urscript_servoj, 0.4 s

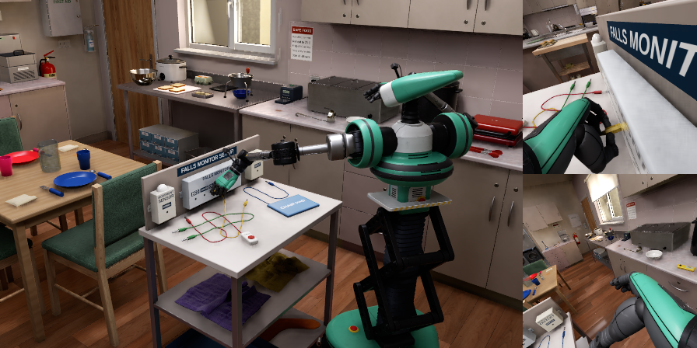R joints 80 49 -42 122 -114 75 -83, 485 -59 459, 22 76 -61, 97 -25 4, 96, tips 15 -12 123, 21 106 124, 4 106 125, -13 107 122, -28 104 102. L joints 66 76 -81 68 46 -76 142, 427 716 64, 33 26 -91, 63 -78 0, 1, tips 17 -35 106, 18 -57 107, 7 -45 63, -10 -43 56, -22 -42 51. Torso joints 290. Base. Camera -1655 1120 998, 89 -27 -37, -28 -96 1
servoj([1.4050, 0.8620, -0.7297, 2.1272, -1.9966, 1.3128, -1.4464]) # right
rq_move(0) # right
set_thumb([0.015, -0.012, 0.123]) # right
set_index([0.021, 0.106, 0.124]) # right
set_middle([0.004, 0.106, 0.125]) # right
set_ring([-0.013, 0.107, 0.122]) # right
set_little([-0.028, 0.104, 0.102]) # right
servoj([1.1448, 1.3350, -1.4159, 1.1898, 0.8009, -1.3234, 2.4819]) # left
rq_move(253) # left
set_thumb([0.017, -0.035, 0.106]) # left
set_index([0.018, -0.057, 0.107]) # left
set_middle([0.007, -0.045, 0.063]) # left
set_ring([-0.010, -0.043, 0.056]) # left
set_little([-0.022, -0.042, 0.051]) # left
set_torso([0.290])
set_base([0.000, 0.000, 0.0000])

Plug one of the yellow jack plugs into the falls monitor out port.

servoj([1.4082, 0.8512, -0.7376, 2.1165, -2.0031, 1.3136, -1.4484]) # right
servoj([1.1521, 1.2847, -1.4095, 1.1021, 0.7997, -1.3017, 2.4447]) # left
rq_move(255) # left
set_thumb([0.020, -0.050, 0.097]) # left
set_index([0.022, -0.041, 0.097]) # left
set_little([-0.022, -0.042, 0.050]) # left
set_base([0.000, 0.000, 0.0002])
